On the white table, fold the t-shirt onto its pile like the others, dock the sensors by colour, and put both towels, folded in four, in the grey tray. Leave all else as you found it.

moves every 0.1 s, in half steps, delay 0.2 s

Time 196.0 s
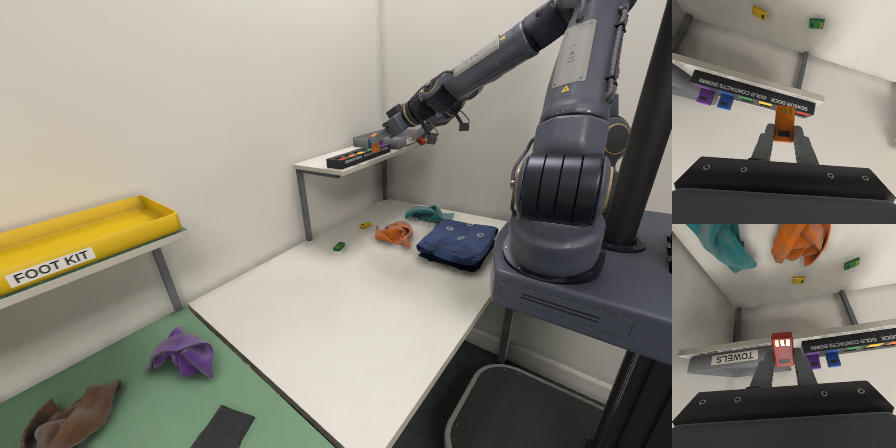C524 R570541532444565552430496429027e650458459 L528534491435549559438510422027e615470407

R464462488508490505500 L485496512497504503500
R468466488508492504500 L482500515498502501500
R471470490508492504500 L474498521
R479478491505494502500 L467500525499500503500
R487486494503496503500 L466500528499502503500
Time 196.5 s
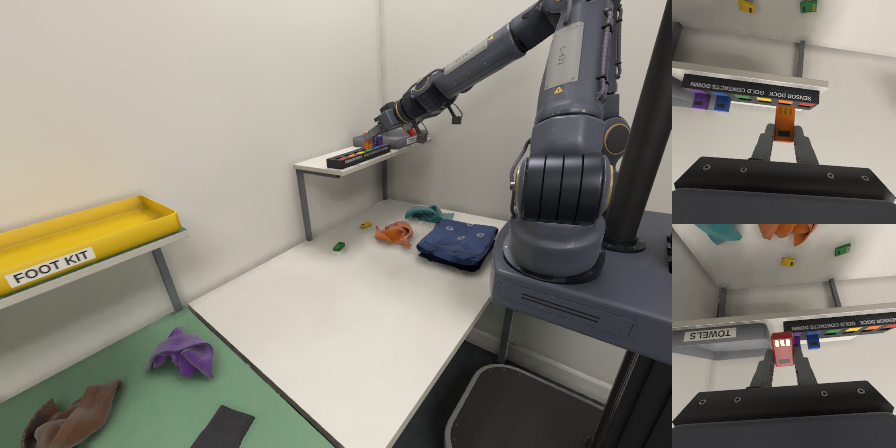C524 R561532530438559551436499423027e650457458 L523533496435548559434502425027e609470411

L466500530499502503500
R499496498 L468500529498502501500
L466506530
L464510528
L470518524
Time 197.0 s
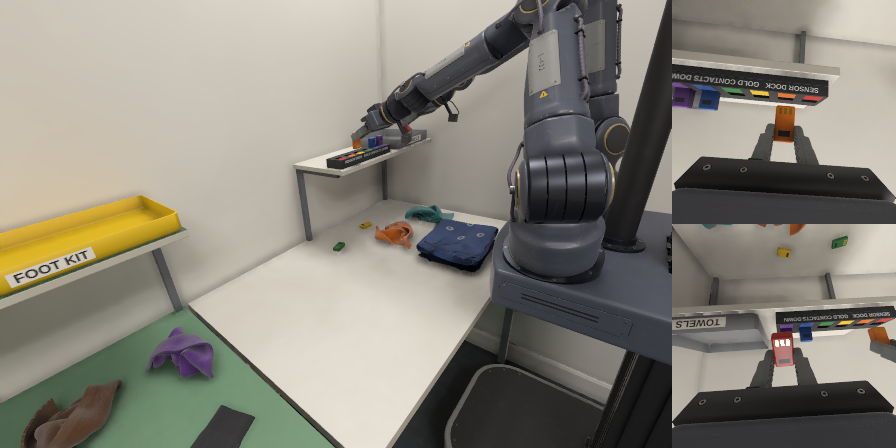C524 R558530529436557551438499422027e650457458 L514533504435549559433500426027e599473417

L479520518501500502500
L490518508
L496512501
hold
L500502496
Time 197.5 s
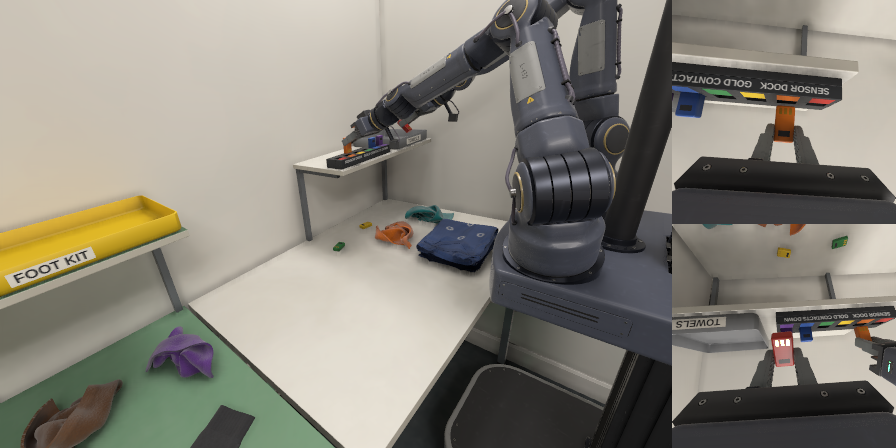C524 R558530529436557551438499422027e650457458 L508538509435548559433499426027e595477423

hold
L501498497
hold
hold
L502500495
hold
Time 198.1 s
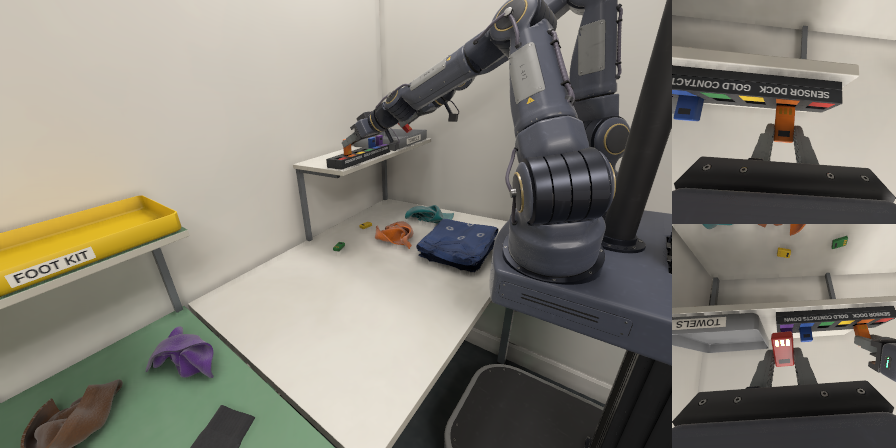C524 R558530529436557551438499422027e650457458 L508539509435548559433499426027e595477423

L503502497
L501502497
L501504497
L500506496
L500508496
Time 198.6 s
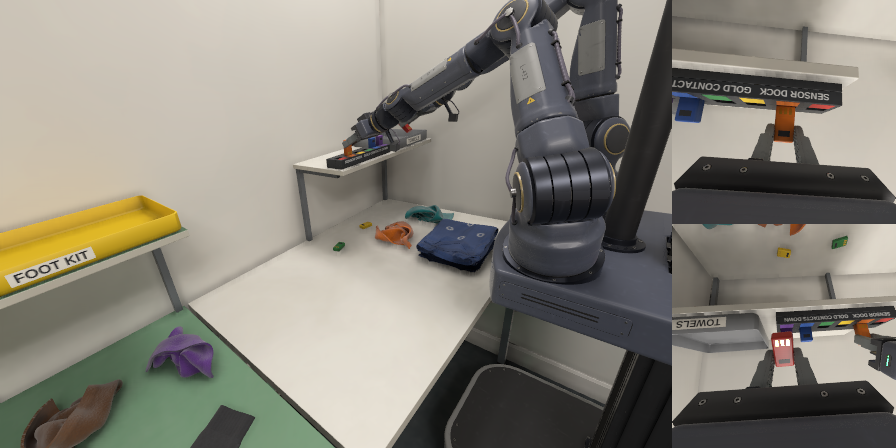C524 R558530529436557551438499422027e650457458 L508539509435548559433500426027e596477424

L499510496
L499512496
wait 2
L499508496
L499506496
L499502496
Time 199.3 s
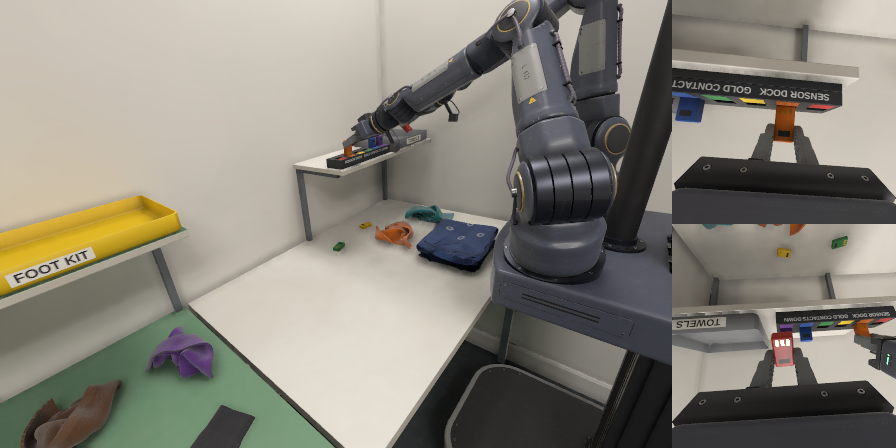C524 R558530529436557551438499422027e650457458 L508539509434547559433500426027e597478424

L499500496
L497498499
L497496499
hold
hold
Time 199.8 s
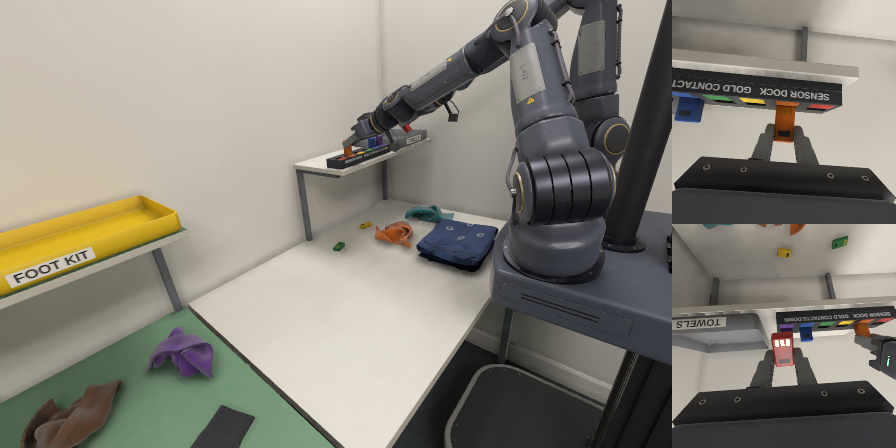C524 R558530529436557551438499422027e650458458 L508539509435548559433500426027e595477424

hold
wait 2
L499500496
L499502496
L501502497
L501502497
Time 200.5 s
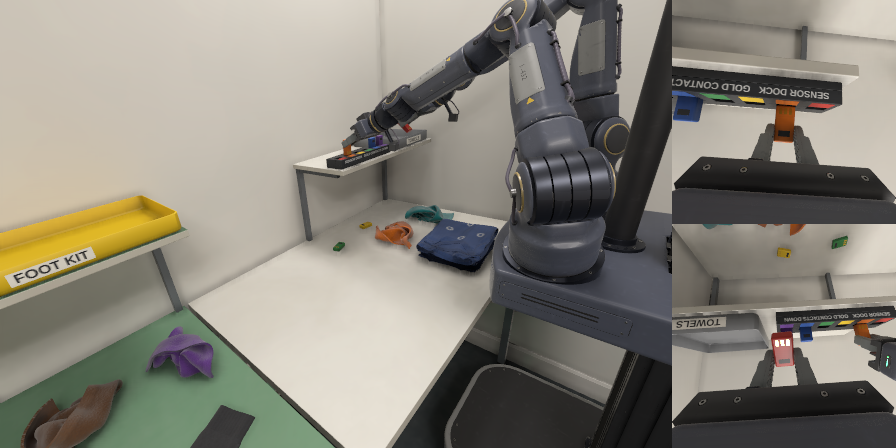C524 R558530529436557551438499422027e650457458 L508539509435548559433499426027e595477424

L501502497
L501504497
hold
hold
L502500495
